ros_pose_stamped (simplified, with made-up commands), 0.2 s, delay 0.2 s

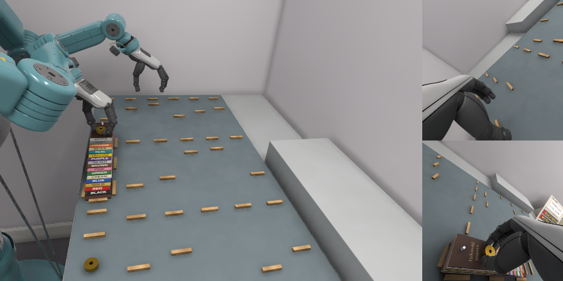R 333 120 85, 1 1 -100, 89 -46 1, 19, tips 15 31 124, 24 64 125, 6 64 124. L 483 358 103, 0 -1 -100, -100 0 0, 66, tips 15 -7 124, 21 -87 126, 4 -87 125. Base. Camera 413 -629 512, 26 81 -52, 97 -24 10
right_pose: {position: {x: 0.3331, y: 0.1199, z: 0.0855}, orientation: {x: -0.855, y: -0.518, z: -0.005, w: 0.000}}
right_gripper: {position: 0.0185}
right_thumb: {thumb_x: 0.0152, thumb_y: 0.0309, thumb_z: 0.1240}
right_index: {index_x: 0.0237, index_y: 0.0645, index_z: 0.1250}
right_middle: {middle_x: 0.0063, middle_y: 0.0645, middle_z: 0.1244}
left_pose: {position: {x: 0.4825, y: 0.3585, z: 0.1029}, orientation: {x: 0.708, y: -0.706, z: 0.002, w: 0.001}}
left_gripper: {position: 0.0656}
left_thumb: {thumb_x: 0.0151, thumb_y: -0.0065, thumb_z: 0.1243}
left_index: {index_x: 0.0210, index_y: -0.0872, index_z: 0.1256}
left_middle: {middle_x: 0.0043, middle_y: -0.0870, middle_z: 0.1255}
base: {forward: 0.0000, left: 0.0000, turn_left: 0.000}

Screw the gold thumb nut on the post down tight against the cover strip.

right_pose: {position: {x: 0.3331, y: 0.1194, z: 0.0859}, orientation: {x: -0.625, y: -0.781, z: -0.001, w: -0.002}}
right_gripper: {position: 0.0231}
right_thumb: {thumb_x: 0.0153, thumb_y: 0.0294, thumb_z: 0.1240}
right_index: {index_x: 0.0237, index_y: 0.0667, index_z: 0.1250}
right_middle: {middle_x: 0.0063, middle_y: 0.0674, middle_z: 0.1245}
left_pose: {position: {x: 0.4828, y: 0.3589, z: 0.1028}, orientation: {x: 0.708, y: -0.706, z: 0.002, w: 0.002}}
left_gripper: {position: 0.0654}
left_thumb: {thumb_x: 0.0149, thumb_y: -0.0065, thumb_z: 0.1242}
left_index: {index_x: 0.0209, index_y: -0.0874, index_z: 0.1256}
left_middle: {middle_x: 0.0044, middle_y: -0.0868, middle_z: 0.1255}
base: {forward: 0.0001, left: -0.0001, turn_left: 0.000}
